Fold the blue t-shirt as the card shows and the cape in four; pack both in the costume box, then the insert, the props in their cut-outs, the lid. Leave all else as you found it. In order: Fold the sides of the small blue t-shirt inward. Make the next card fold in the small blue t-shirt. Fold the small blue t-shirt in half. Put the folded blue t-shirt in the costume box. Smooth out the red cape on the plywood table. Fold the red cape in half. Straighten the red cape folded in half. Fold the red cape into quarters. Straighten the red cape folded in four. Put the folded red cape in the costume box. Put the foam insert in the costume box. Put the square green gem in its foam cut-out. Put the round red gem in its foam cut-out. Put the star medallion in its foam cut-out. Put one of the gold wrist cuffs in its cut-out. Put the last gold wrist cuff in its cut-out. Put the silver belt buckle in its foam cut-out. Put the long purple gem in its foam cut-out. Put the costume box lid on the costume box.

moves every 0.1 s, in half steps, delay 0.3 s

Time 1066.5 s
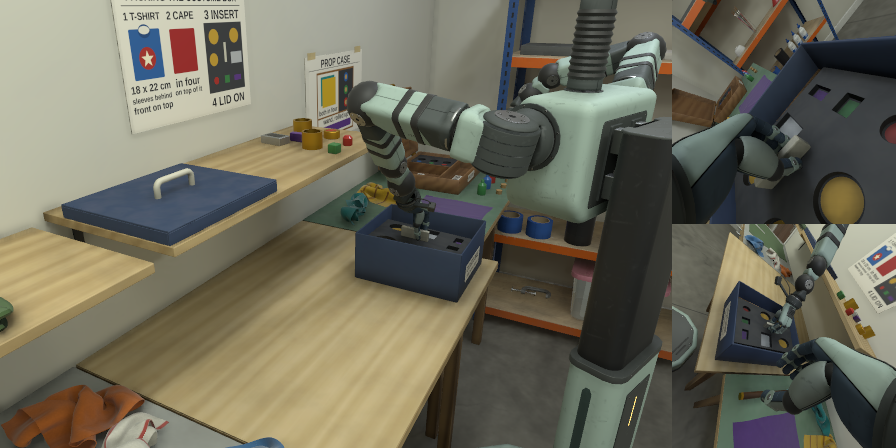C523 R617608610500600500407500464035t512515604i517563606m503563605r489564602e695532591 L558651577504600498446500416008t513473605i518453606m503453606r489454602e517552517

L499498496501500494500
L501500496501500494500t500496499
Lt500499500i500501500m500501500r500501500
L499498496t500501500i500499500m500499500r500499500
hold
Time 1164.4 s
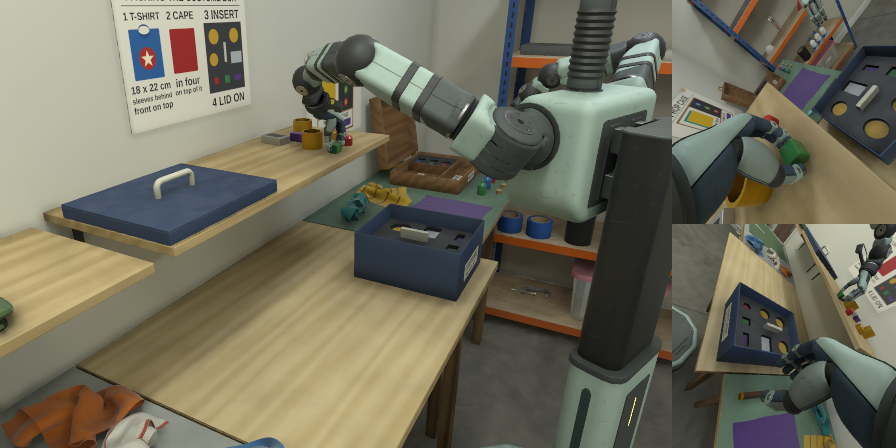C523 R617608610500600500407500464035t512515604i517563606m503563605r489564602e695532591 L499589580500600500447500415026t513482604i520443605m505443606r492466555e511528495

Lt501486496i500505498m500506497
Lt501487497r500500498
Lt501487497i499507498m500507497r500500498
Lr500500498
Lm499507498r500500498
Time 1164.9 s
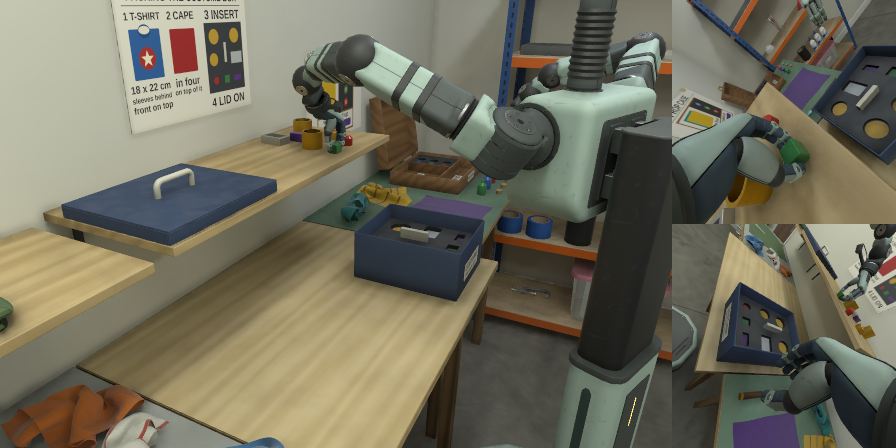C523 R617608610500600500407500464035t512515604i517563606m503563605r489564602e695532591 L499589580500600500447500415024t513480604i520444605m506444605r492466553e511528495

hold
L501494496r500500498
L501488496
L502478498
L504472497r500499498
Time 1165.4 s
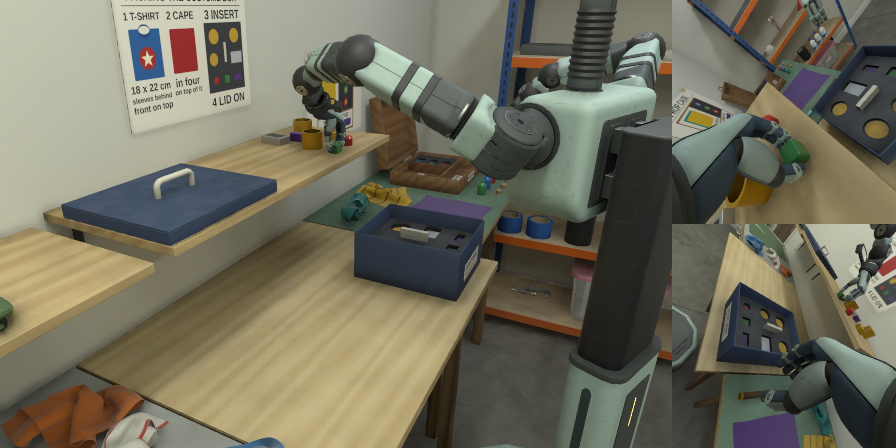C523 R617608610500600500407500464035t512515604i517563606m503563605r489564602e695532591 L499589580500600500447500415023t513480604i520444605m505444605r492466551e511528495

L505474495
L509480494
L523488491
L541494490r500499499
L562496485500498500500e495494476
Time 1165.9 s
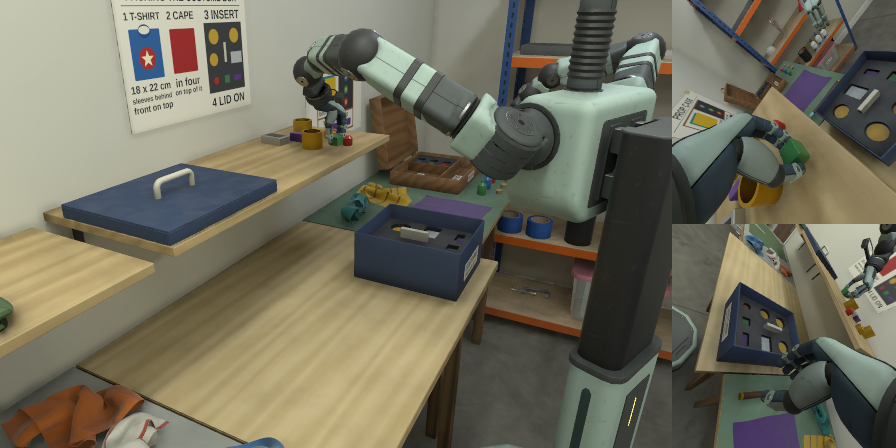C523 R617608610500600500407500464035t512515604i517563606m503563605r489564602e695532591 L500583579500600500447500415023t513480604i520444605m505444605r492465548e512526494

L578494484e494494473
L586496483500498500500
L585498485500498500500
L577504486
L569512488500498500500
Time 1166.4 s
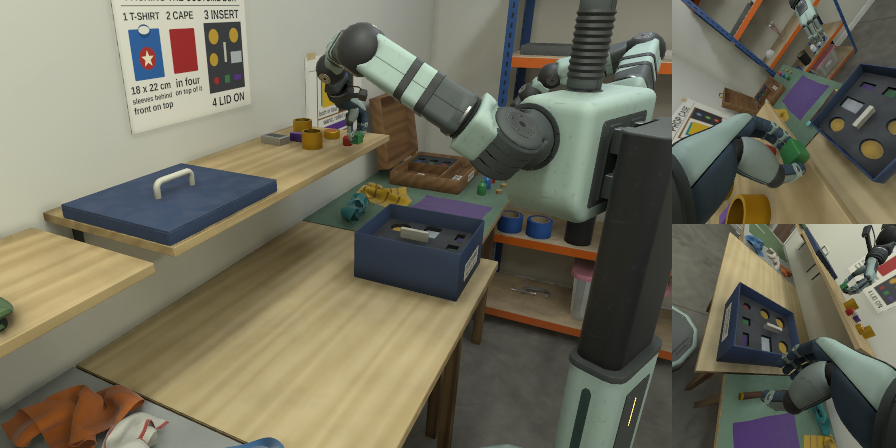C523 R617608610500600500407500464035t512515604i517563606m503563605r489564602e695532591 L518582576500600500448500414023t513480604i520444605m505444605r492464547e512522487

L567520488
L565530489
L565538489
L565544489500498498500
L563552489
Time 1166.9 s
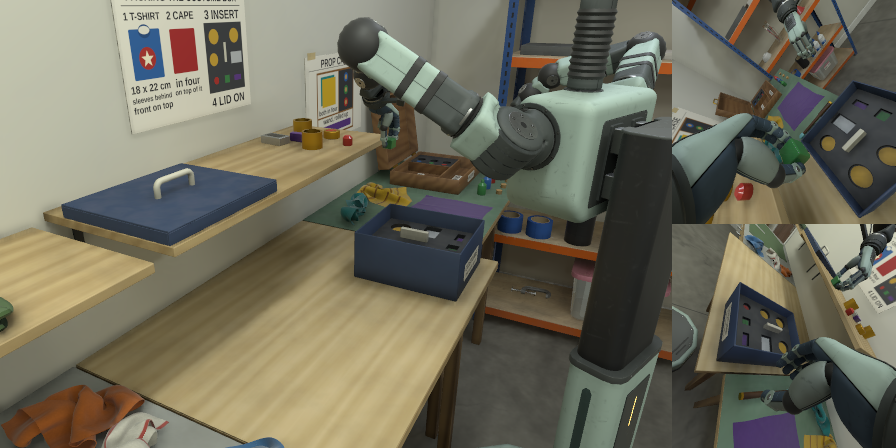C523 R617608610500600500407500464035t512515604i517563606m503563605r489564602e695532591 L535586574499600500450500414023t513480604i520444605m505444605r492464547e512521485

L559556490e498522531
L557558490e499526535
L555560489502498500500e502526538
L555562489e504526542
L553562487e507528545
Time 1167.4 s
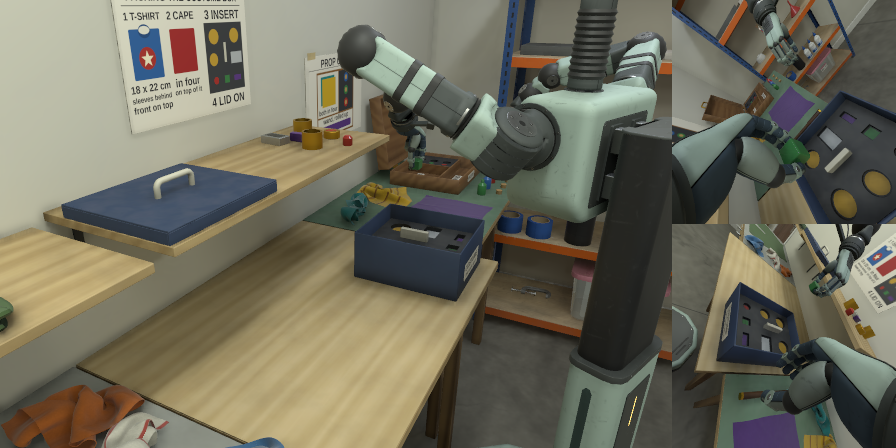C523 R617608610500600500407500464035t512515604i517563606m503563605r489564602e695532591 L552600572500600499450500413023t513480604i520444605m505444605r492464547e512524491

L548560486e507530544
L546558487500498500500e509534545
L548560486
L546560487
L542562485
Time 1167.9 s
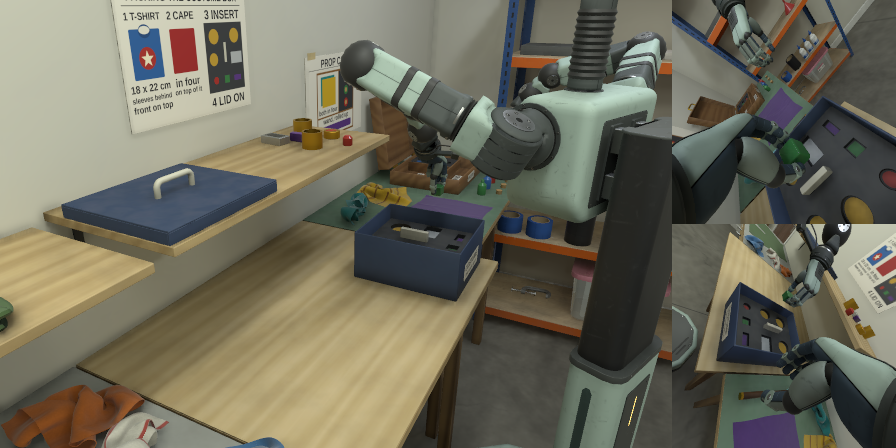C523 R617608610500600500407500464035t512515604i517563606m503563605r489564602e695532591 L567617569500600500451500413023t513480604i520444605m505444605r492464547e513531502

L534562485
L520558490
L509552494
L501544496
L499538496
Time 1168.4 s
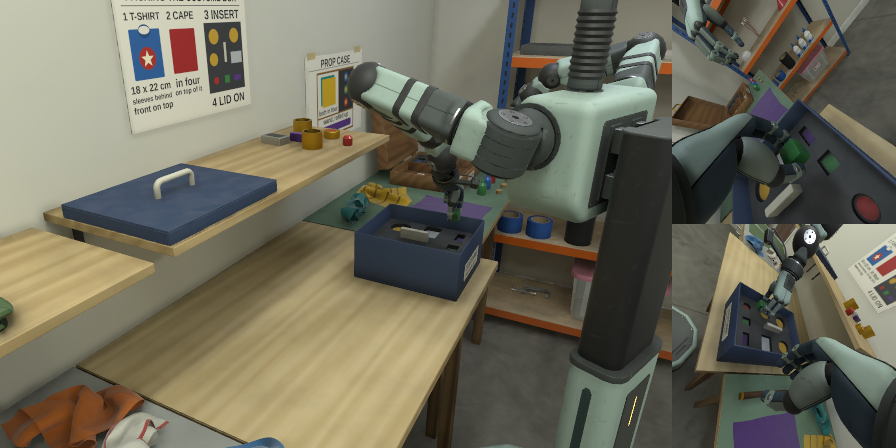C523 R617608610500600500407500464035t512515604i517563606m503563605r489564602e695532591 L578635567500600500452500412023t513480604i520444605m505444605r492464547e517544515

L500532498e499536506
L500524498
L499516496
L499510496
hold
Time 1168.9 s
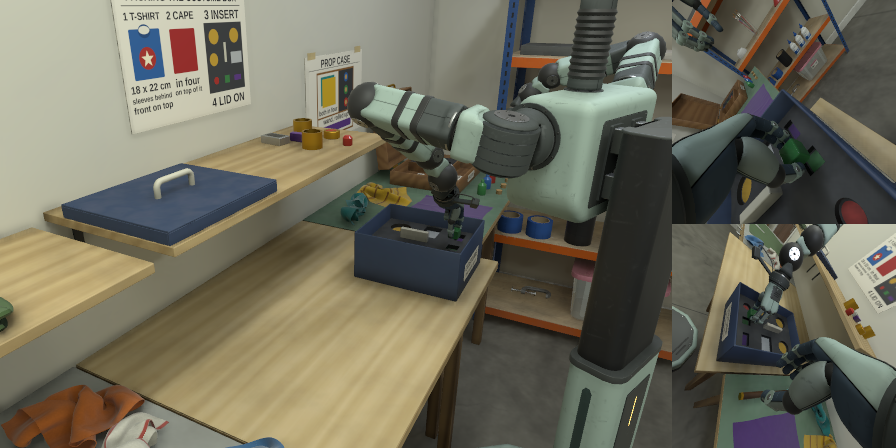C523 R617608610500600500407500464035t512515604i517563606m503563605r489564602e695532591 L578645567500600500452500412023t513480604i520444605m505444605r492464547e517553517

hold
L502498498
L502500498
L500504498
L500508498
L500508498
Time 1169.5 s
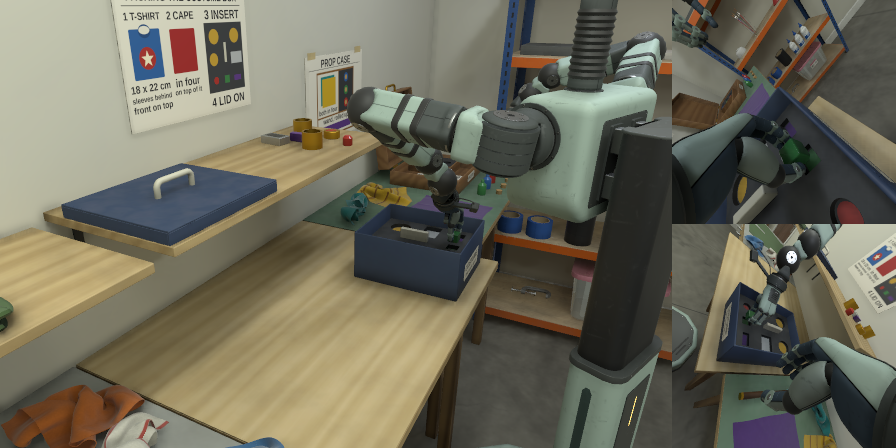C523 R617608610500600500407500464035t512515604i517563606m503563605r489564602e695532591 L579647566500600500452500412023t513480604i520444605m505444605r492464547e517555517

L500508498
L499508496
L499508496
L500508498
L500508498
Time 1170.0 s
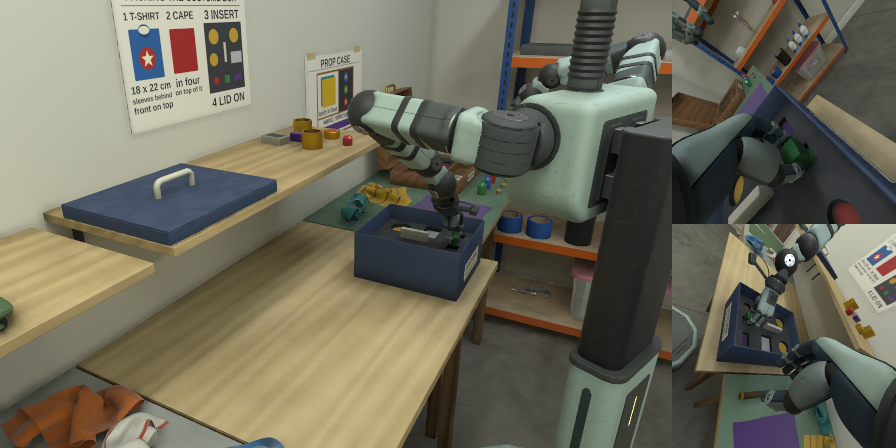C523 R617608610500600500407500464035t512515604i517563606m503563605r489564602e695532591 L579649567500600500452500412023t513480604i520444605m505444605r492464547e517557518

L499508496
L499508496
L500508498
L500508498
L500508498
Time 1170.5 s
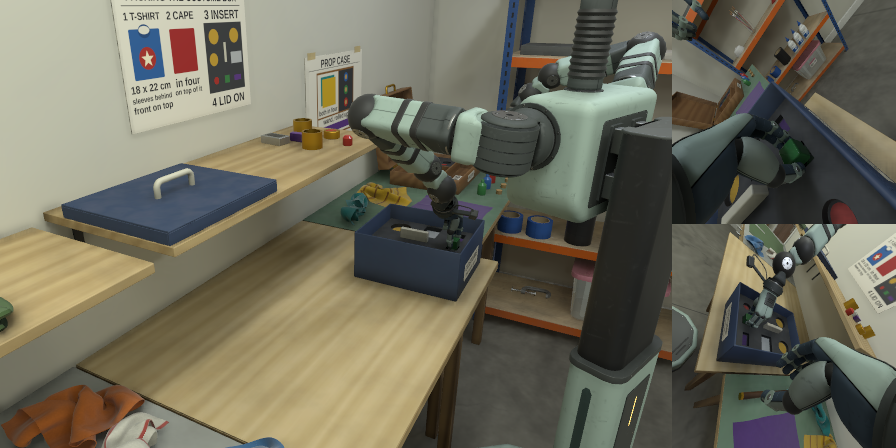C523 R617608610500600500407500464035t512515604i517563606m503563605r489564602e695532591 L578652567500600500452500412023t513480604i520444605m505444605r492464547e517559518

L500498498
hold
hold
hold
hold
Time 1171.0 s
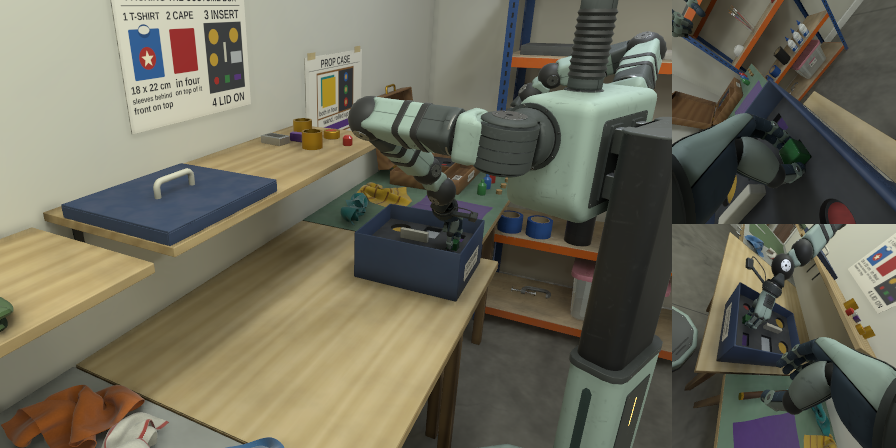C523 R617608610500600500407500464035t512515604i517563606m503563605r489564602e695532591 L578653567500600500452500412023t513480604i520445605m505445605r492464547e518559518

hold
Lt501488497i499506499m500506498
Lt500495499i500502499m500502499
Lt500501500i500500499m500499500
Li500499500
Li500499500m500499500
Lt500501500i500499500m500499500
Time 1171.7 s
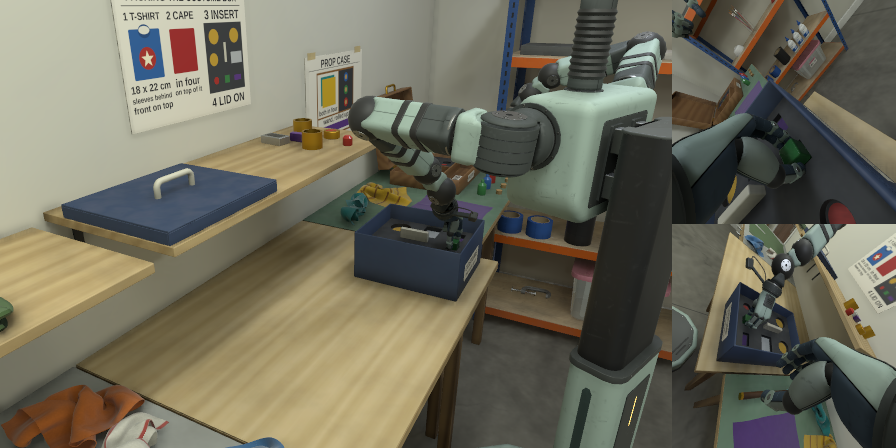C523 R617608610500600500407500464035t512515604i517563606m503563605r489564602e695532591 L578653567500600500452500412025t513482604i520444605m505444605r492464547e518559518

Lt500502500i500498500m500497500
Lt500506500i500494500m500492500r500501502
Lt500504500i500494500m500492500r500501504
Lt500502500i500495500m500495500r500502505
L499500496r500501505
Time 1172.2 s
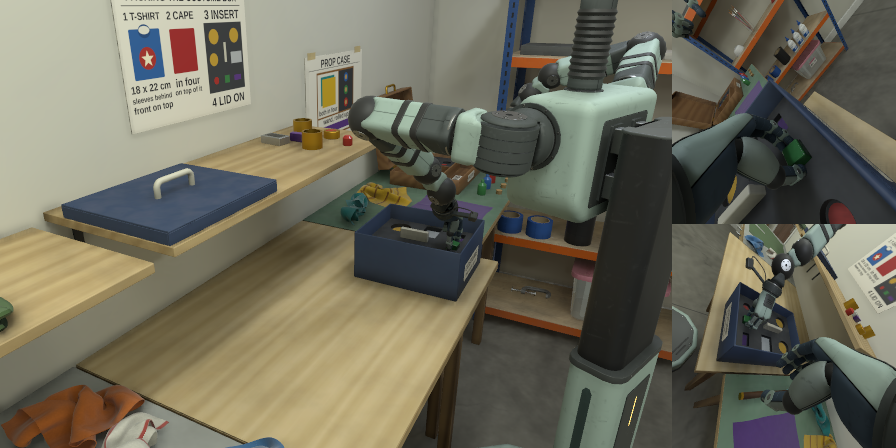C523 R617608610500600500407500464035t512515604i517563606m503563605r489564602e695532591 L578653567500600500452500412032t513484604i520441605m505440605r492464547e518559518

Lt500499500r500501504
Lr500500503
hold
hold
hold
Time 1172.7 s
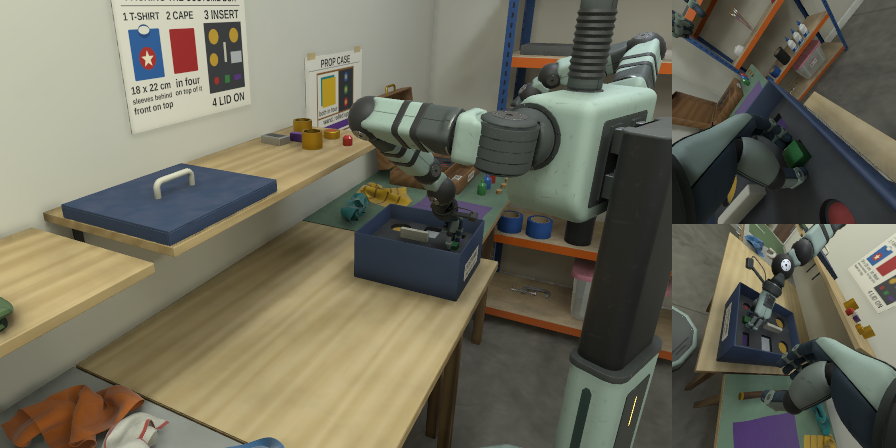C523 R617608610500600500407500464035t512515604i517563606m503563605r489564602e695532591 L578653567500600500452500412038t513486604i520436605m505435605r492466554e517559518

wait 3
L500492498t500502500i500498500m500498500
L500484498
L500474498
L499468496
L499468496
L502472498
L502482498
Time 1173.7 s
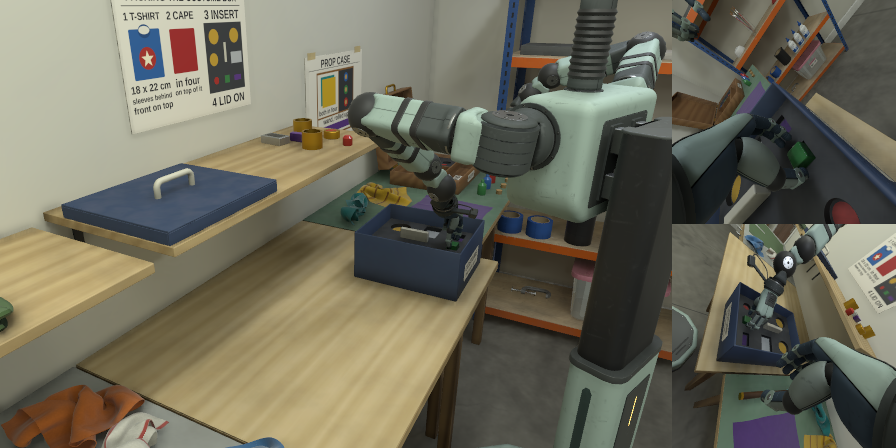C523 R617608610500600500407500464035t512515604i517563606m503563605r489564602e695532591 L578650567500600500452500412041t513487604i520434605m505434605r492466555e517557518

hold
L500498498
hold
Lt500501500i500498500m500499500
L499494496500498500500
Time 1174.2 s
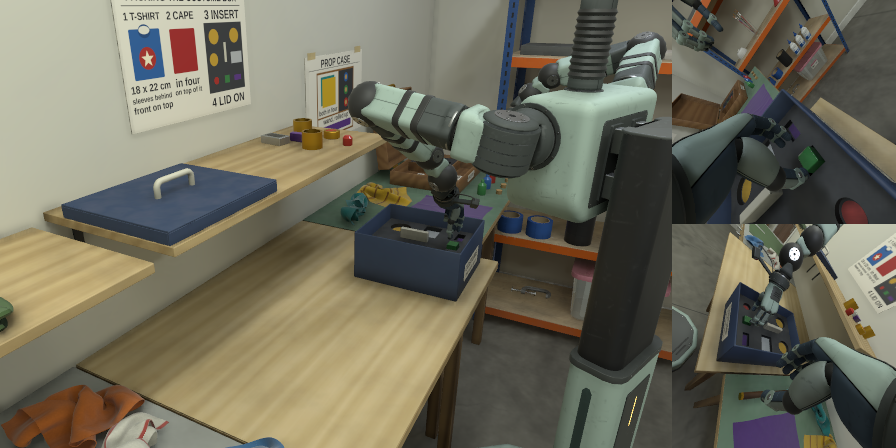C523 R617608610500600500407500464035t512515604i517563606m503563605r489564602e695532591 L578644567500600500452500412041t513488604i520434605m505433605r492466555e517552517

L497488496
L498478498502496500500t500501500
L496470499500494500500
L491458498500492502500
L489448498500490500500
L484438501500488500500e496456478
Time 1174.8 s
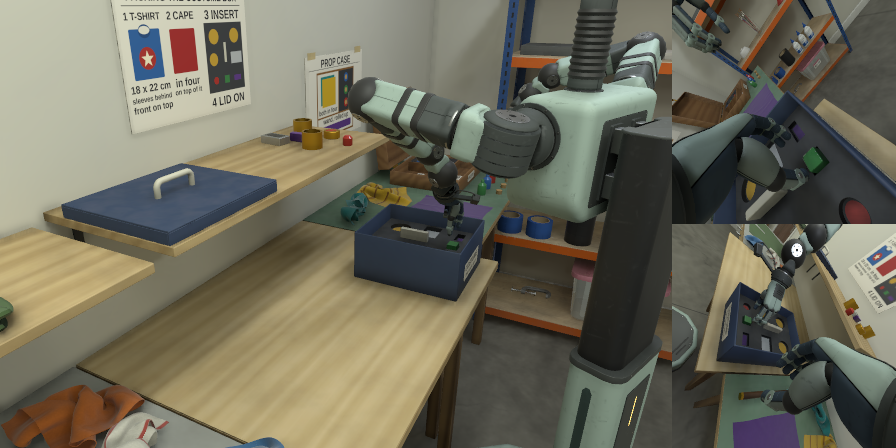C523 R617608610500600500407500464035t512515604i517563606m503563605r489564602e695532591 L578640567500600500455500411044t513489604i520432605m505433605r492466555e517548516

L478432504500488500500
L475428507500486500500
L471426508500486500500
L466426511500486500500
L460426514500488500500
